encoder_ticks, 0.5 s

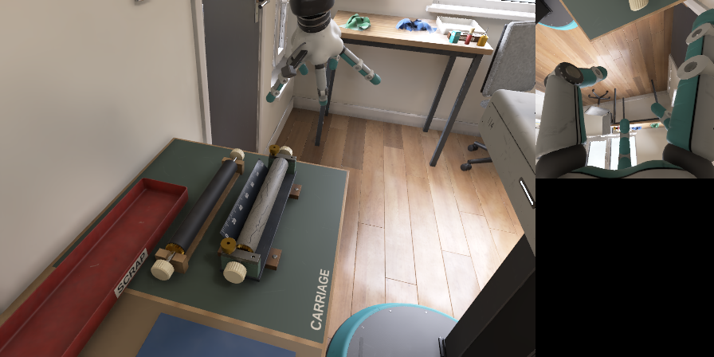R joints 12 19 120 -37 50 88, 465 -205 217, -13 -44 -89, 29 -87 39, 91, tips 0 -53 146, 112 -36 131, 32 44 146, -32 44 146, -112 -36 130. Torso joints 727. Base. Camera 395 515 495, 19 -77 -61, -96 -27 4
2188,2259,3410,1632,2620,3051,91,0,-53,146,112,-36,131,32,44,146,-32,44,146,-112,-36,130,727,0,0,2048

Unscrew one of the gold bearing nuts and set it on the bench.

2198,2291,3360,1808,2599,3416,89,0,-51,146,113,-36,130,31,42,147,-30,42,147,-113,-36,129,727,0,0,2048
